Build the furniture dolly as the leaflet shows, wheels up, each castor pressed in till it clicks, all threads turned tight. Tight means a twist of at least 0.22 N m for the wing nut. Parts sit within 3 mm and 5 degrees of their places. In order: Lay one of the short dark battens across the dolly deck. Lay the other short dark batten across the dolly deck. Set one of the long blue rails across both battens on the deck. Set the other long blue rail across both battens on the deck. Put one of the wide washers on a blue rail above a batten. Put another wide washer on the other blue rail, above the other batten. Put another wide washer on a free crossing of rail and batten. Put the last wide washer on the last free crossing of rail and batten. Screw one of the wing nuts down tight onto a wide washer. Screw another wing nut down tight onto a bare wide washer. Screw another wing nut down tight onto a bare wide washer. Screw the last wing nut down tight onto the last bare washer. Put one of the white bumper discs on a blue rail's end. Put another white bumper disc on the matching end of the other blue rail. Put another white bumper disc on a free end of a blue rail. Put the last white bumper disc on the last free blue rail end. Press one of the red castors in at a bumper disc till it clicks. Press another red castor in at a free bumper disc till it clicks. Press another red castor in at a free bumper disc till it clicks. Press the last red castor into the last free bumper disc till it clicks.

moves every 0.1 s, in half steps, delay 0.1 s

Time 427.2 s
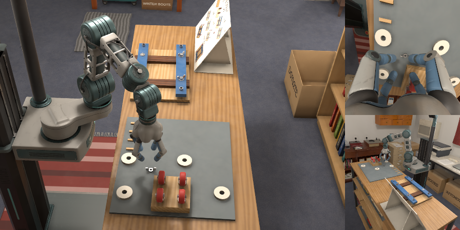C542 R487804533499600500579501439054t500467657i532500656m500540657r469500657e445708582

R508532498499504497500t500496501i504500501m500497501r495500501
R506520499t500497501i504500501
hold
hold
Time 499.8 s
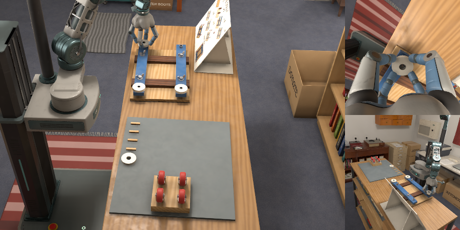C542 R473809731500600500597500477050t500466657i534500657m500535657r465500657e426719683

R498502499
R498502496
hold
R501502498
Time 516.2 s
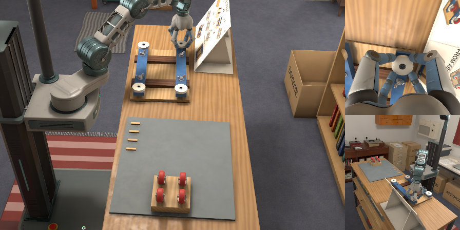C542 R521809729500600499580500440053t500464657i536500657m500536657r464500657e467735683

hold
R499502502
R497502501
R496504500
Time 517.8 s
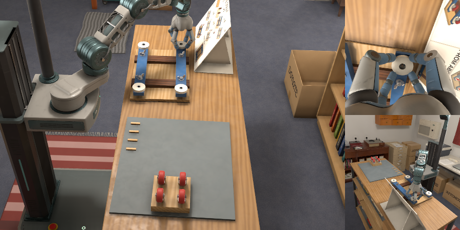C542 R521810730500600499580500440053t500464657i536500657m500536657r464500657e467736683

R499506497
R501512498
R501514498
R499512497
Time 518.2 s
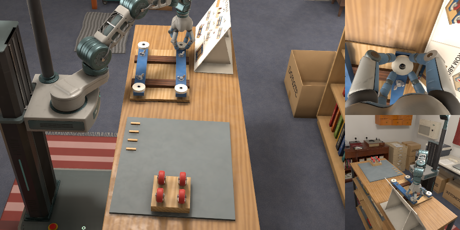C542 R521811730500600499580500440053t500464657i536500657m500536657r464500657e467736683

hold
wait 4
Rt500502499i497500499m500497499r503500499
Rt500499500i499500500m500501500r499500500
Rt500498500i502500500m500502500r498500500
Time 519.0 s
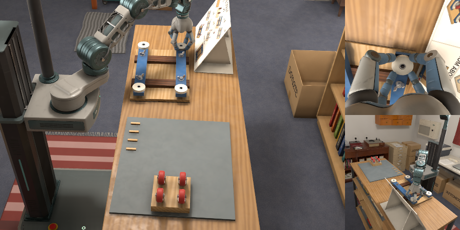C542 R521812729500600499580500440053t500463657i537500657m500536657r464500657e467736683

Rt500496500i504500500m500504500r496500500
Ri503500500m500503500
Rt500498500
Rm500501500
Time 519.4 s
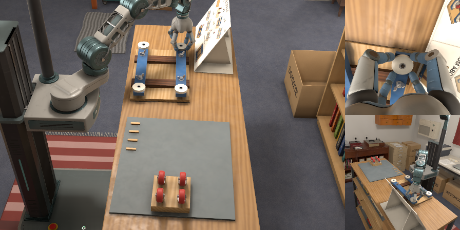C542 R521812729500600499580500440062t500459657i540500658m500540657r460500657e467736683

Rm500501500r499500500
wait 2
R500486500t500502499i496500499m500497499r503500499
R500468496t500505499i491500498m500492498r508500498
R499454471500494500500t500501500i497500500m500498500r502500500
R500450441499490502500t500503500i494500499m500495499r506500499
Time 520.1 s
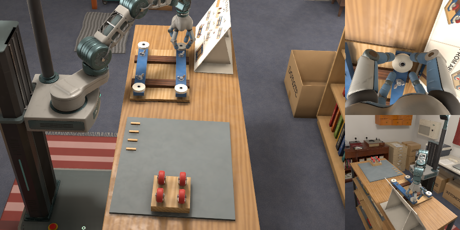C542 R521807729500600499580500440055t500462657i535500656m500536656r464500656e466733681

R500450407500484500500t500499501i504500501m500503501r497500501
R499456386502480501500
R497462375499478502500
R499470371499478502500
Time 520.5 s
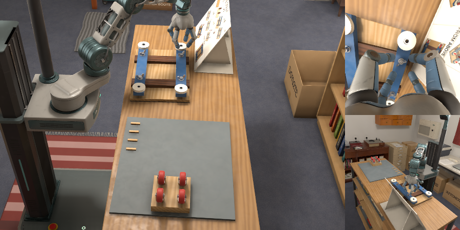C542 R521797708500600500587500451056t500462657i537500657m500537657r463500657e461719666

R499480371499476502500
R498488369499476502500
R500494367499478502500
R500500367499478502500
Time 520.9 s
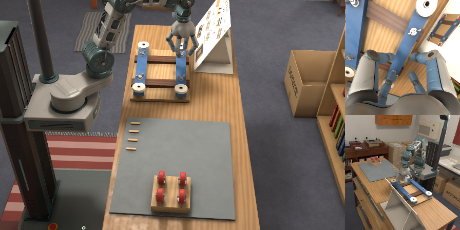C542 R520793681500600500594500467057t500462658i538500657m500538657r462500657e456711650

R500502367499476502500
R500502367497476501500
R498502369497476501500
R498502369499478502500
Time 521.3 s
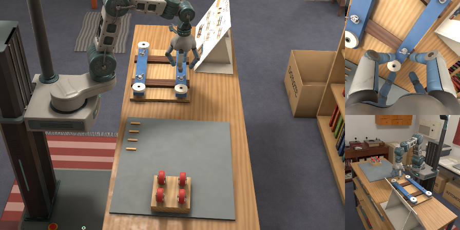C542 R520792652500600500599500484057t500462658i538500657m500538657r462500657e452708636

R498502369499478502500
R498502369500476500500
R498502369500476500500
R498502369499476502500
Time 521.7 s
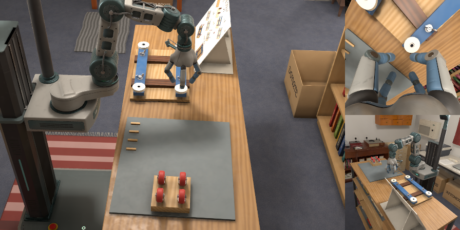C542 R520792624500600500600500502057t500462658i538500657m500538657r462500657e451707624

R498504369499476502500e509502453
R498502369498478499500
R498502369498478499500
R498502369497476501500
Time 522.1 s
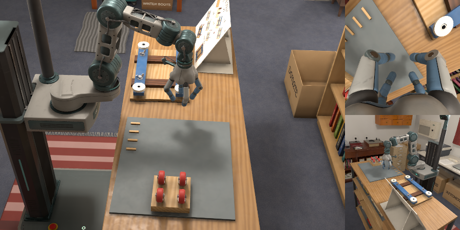C542 R520792596500600500598500519057t500462658i538500657m500538657r462500657e454708613

R500504370499476502500
R499502371500476500500
R498504369498476499500
R498506369498478499500
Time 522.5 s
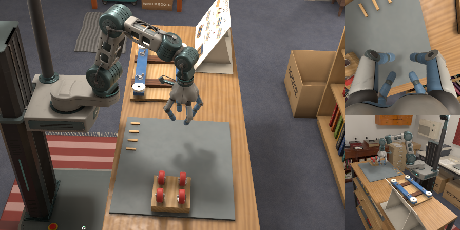C542 R519792568499600500593501536057t500462658i538500657m500538657r462500657e459710598

R499508371498478499500
R498510369498476499500
R498512369500476500500
R499514371500478500500
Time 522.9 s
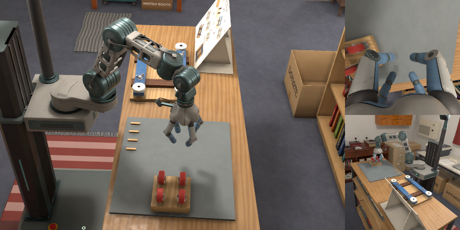C542 R519794539499600500586501552057t500462658i538500657m500538657r462500657e464715579

R500516377498478499500
R499514390498480499500
R498512418498486499500
R499508450498492499500
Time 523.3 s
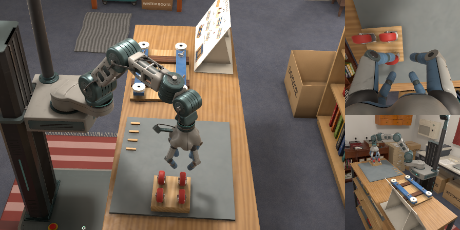C542 R519796514499600500577501564057t500462658i538500657m500538657r462500657e468724562

R502504478498496499500
hold
hold
R499502502
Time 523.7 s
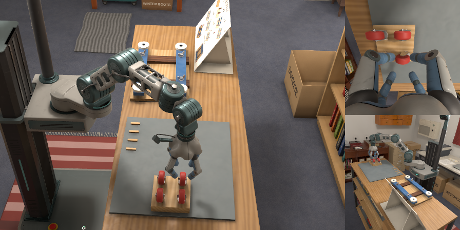C542 R519797510499600500575501566057t500462658i538500657m500538657r462500657e468726560

hold
hold
hold
R500514500500498500500t500502500i498500500m500498500r502500500
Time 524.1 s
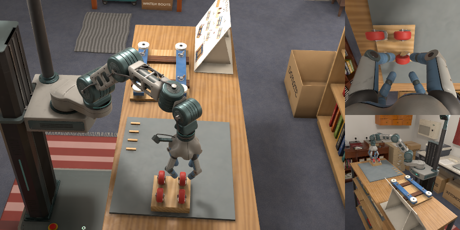C542 R519797510499600499575501566057t500462658i538500657m500538657r462500657e468725560

R500528500501498498500t500504499i494500499m500494499r506500499
R500544500t500501500i498500500m500499500r501500500
R500548500t500504499i494500499m500495499r506500499
R499540502t500501500i499500500m500499500r501500500
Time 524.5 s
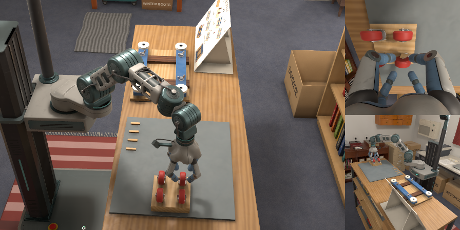C542 R519805510500600500574500567051t500465657i534500657m500535657r465500657e469727559

R499528502t500504499i495500499m500495499r505500499
R500516500t500501500i499500500m500499500r501500500
Rt500499501i502500501m500502501r498500501
hold
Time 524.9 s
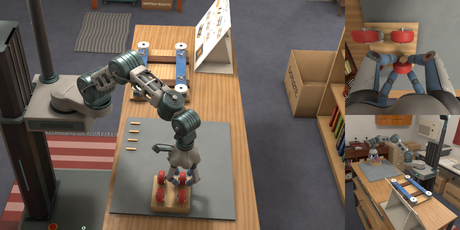C542 R519808510500600500574500567048t500466657i533500657m500533657r467500657e469727559

Rm500502501
Rt500505500i495500500m500496500r504500500
Ri495500500
Rt500505500i495500500m500495500r505500500
Rt500505500i495500500m500496500r504500500
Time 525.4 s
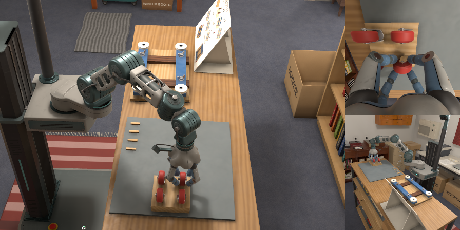C542 R519808510500600500574500567041t500471658i529500658m500530657r470500657e469727559

Rt500505500i495500500m500496500r504500500
Rt500505500i495500500m500496500r504500500
Rt500501500i499500500m500496500r501500500
Rt500506497i491500496m500493497r508500497
R500502500t500517492i475500487m500477488r524500488
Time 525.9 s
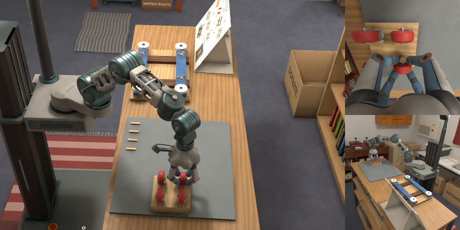C542 R519808510500600500574500567034t500474658i526500658m500527658r472500658e469727559

Rt500526485i462500475m500463476r538500476
Ri462500475m500463476r538500475
Rt500519490i471500483m500472484r529500483
Rt500518491i472500484m500473485r528500484
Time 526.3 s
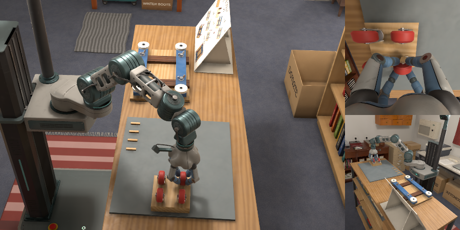C542 R519808510500600500574500567028t500477656i523500656m500524656r475500656e469727559

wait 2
R500486500
R500470500
R499454502
R497446508
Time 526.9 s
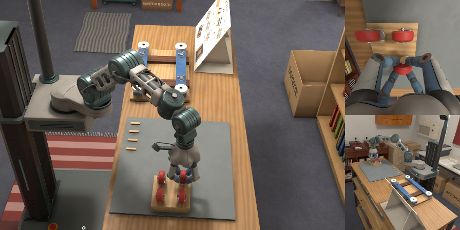C542 R519804510500600500574500567028t500477656i523500656m500524656r475500656e468726560

R492444538
R485448576t500520489i468500480m500469481r532500481
R480454606t500523487i464500477m500465478r536500477
R477460618502498501500t500525485i461500473m500462474r539500474
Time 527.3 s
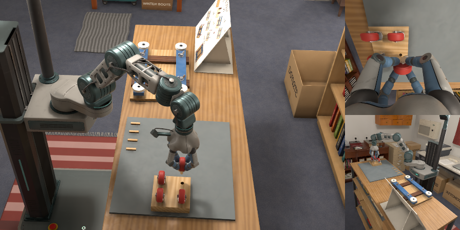C542 R517792520500600500574500567028t500477656i523500656m500524656r475500656e463717572

R475468624
R473476628e458464596
R474484630
R475490629
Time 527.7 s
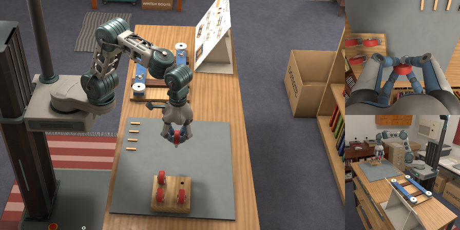C542 R511785547501600500574500567027t500478656i523500656m500524656r476500656e453709592

R473496628
R474500630503500502500
R475502631
R475502629
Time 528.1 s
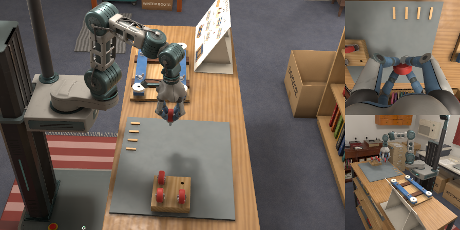C542 R506784574500600500574500567027t500478656i523500656m500524656r476500656e441706608

R474502630
R474502630
R474502630
R475502629503498502500
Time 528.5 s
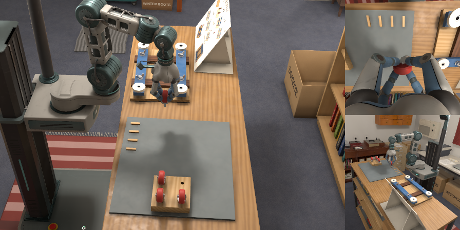C542 R500784602500600500574500567027t500478656i523500656m500524656r476500656e430707620

R475502629
R477502630e470504540
R475502631
R474502630
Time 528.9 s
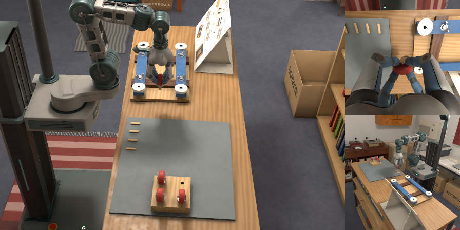C542 R495784630500600501573499568027t500478656i523500656m500524656r476500656e424708628

R474502626
R476502627
R477502630504500500500
R475502629
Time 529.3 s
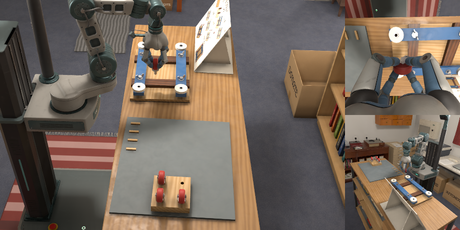C542 R489784657499600501573500568027t500478656i523500656m500524656r476500656e423707634

R476502627503498499500
R475506629
R477508630
R475510629
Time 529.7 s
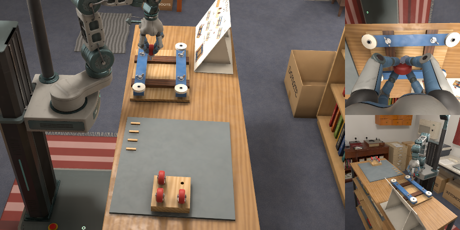C542 R483785685499600502573499568027t500478656i523500656m500524656r476500656e427706644

R475510629
R476512627504500500500
R479514622
R481514609
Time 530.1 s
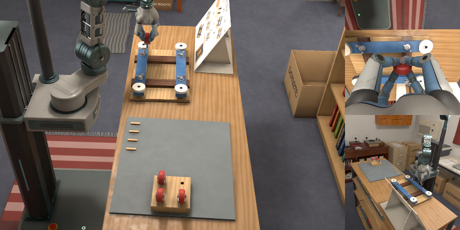C542 R478787712499600503573499568027t500478656i523500656m500524656r476500656e433708659

R486512581
R492508550
R499504521
hold
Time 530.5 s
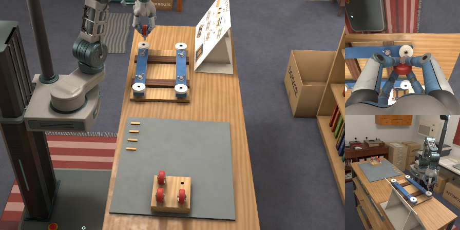C542 R475789727499600503573499568027t500478656i523500656m500524656r476500656e435710668

R502502501
hold
R501502498
hold
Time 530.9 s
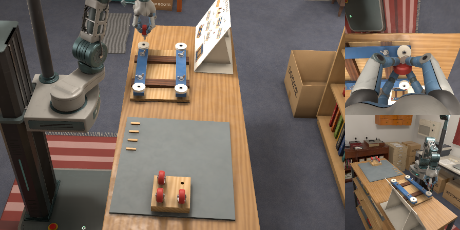C542 R475789728499600504573498568027t500478656i523500656m500524656r476500656e435710668

hold
Rt500524487r539500473
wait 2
R494512498
R488522500499500497500
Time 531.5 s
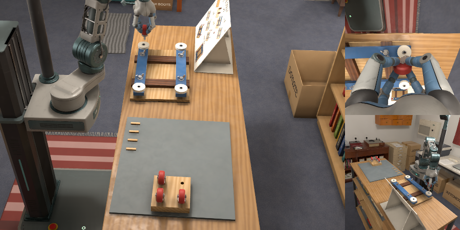C542 R475789728499600504573498568027t500478656i523500656m500524656r476500656e435710667

R488528500
R493528500
R498518499498500499500
hold
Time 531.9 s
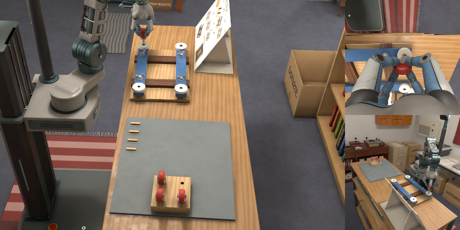C542 R473795728500600503573498568027t500478656i523500656m500524656r476500656e434710668

hold
hold
R501504498
R501508498
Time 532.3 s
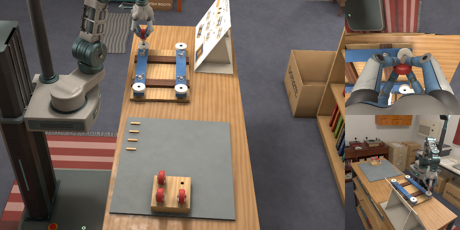C542 R473795728500600503573498569027t500478656i523500656m500524656r476500656e434710669

R501512498
R501514498
R500510500
hold
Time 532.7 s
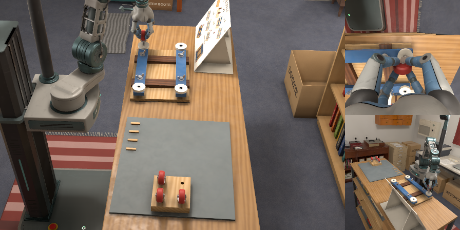C542 R473797727500600503573498569027t500478656i523500656m500524656r476500656e434711669

hold
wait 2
R500512500
R500524500
R500528500
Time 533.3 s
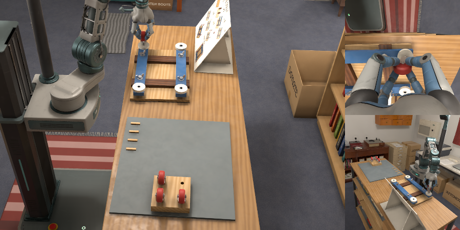C542 R473799727500600503573498569027t500478656i523500656m500524656r476500656e434711670

R500526500503500499500
R498522499
R499522497
R500528500
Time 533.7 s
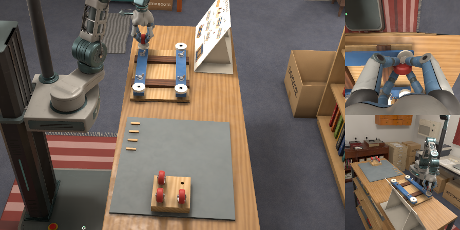C542 R473802727501600504573496569027t500478656i523500656m500524656r476500656e435711670

R500532500t500526484r538500474
R500532500
hold
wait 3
R501522498e497502508
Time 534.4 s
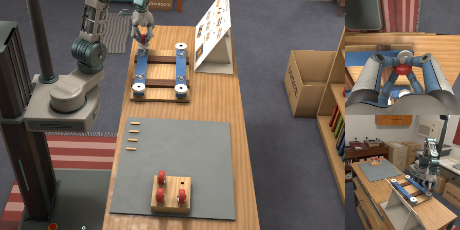C542 R473802728501600505573496569027t500478655i523500656m500524656r476500655e435711670

R501514498
R500504500
R501496498
hold
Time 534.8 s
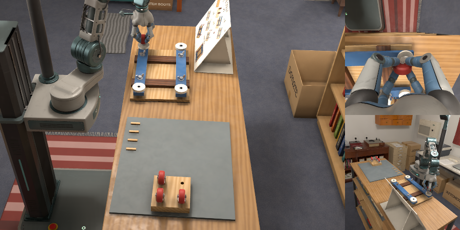C542 R473802728501600504573497569027t500478655i523500656m500524656r476500656e434711671

R499496497
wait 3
R499500497t500513494i478500489m500479490r521500490
R499502497t500499500i501500500m500499500r499500500
R499504497t500498500i502500500m500502500r498500500
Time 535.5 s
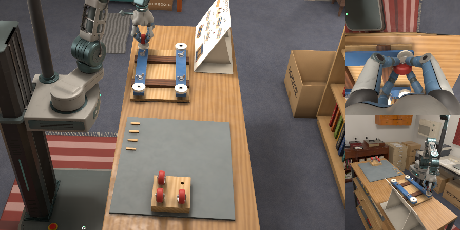C542 R473802728501600504573497569029t500477656i524500657m500525657r475500656e434711671

Rt500496500i504500500m500504500r496500500
Rt500494500i507500499m500506499r494500500
Rt500492501i508500500m500507500r493500501
Rm500506501r494500501
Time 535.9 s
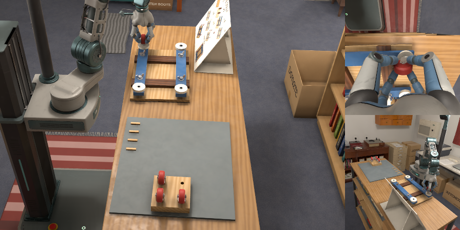C542 R473802727501600504573497569042t500470656i531500656m500531656r469500656e434711670

R500496500t500492501i508500501m500508501r493500501
R500484500t500494501
R501468498
R500454496m500501500
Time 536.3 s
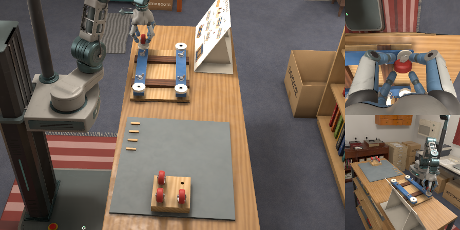C542 R473798727501600504573497569057t500462657i538500657m500538657r462500657e433710669

R506450480
R517462440
R529478400499500502500
R533488378
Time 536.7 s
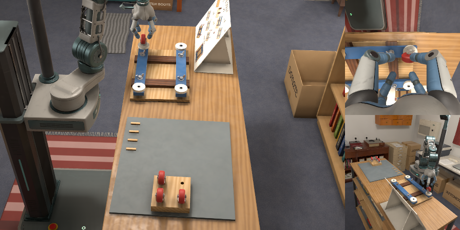C542 R477790716501600504573497569058t500462657i538500657m500538657r462500657e431708659

R532492376497500501500
R530496375
R528498371
R526498370e472502444
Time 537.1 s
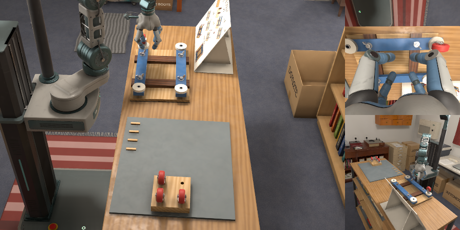C542 R483788689501600504573497569058t500462657i538500657m500538657r462500657e427706644

R523500370497502501500
R520502373
R521502371
R521502371
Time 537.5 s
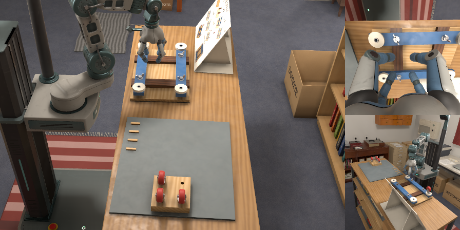C542 R488788661501600503573497568058t500462657i538500657m500538657r462500657e422708634

R521502371
R521502371
R519502370
R516504370
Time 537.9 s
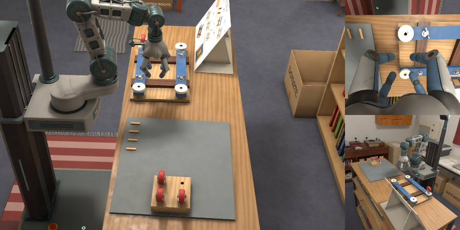C542 R492788633500600503573497568058t500462657i538500657m500538657r462500657e421709627

R516504370497502501500
R516502370e528496475
R516502370
R514502371
